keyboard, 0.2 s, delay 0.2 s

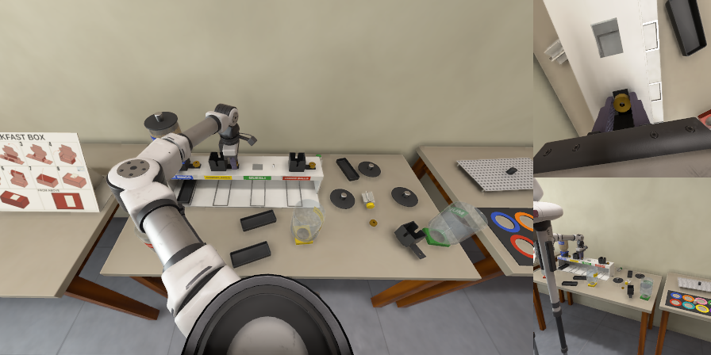R -131 586 592, 1 100 0, 0 0 -100, 27. Base. Head 1 49. Camera 735, 0 75 66, 100 0 0

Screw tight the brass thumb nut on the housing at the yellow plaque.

> d1 e24 x10
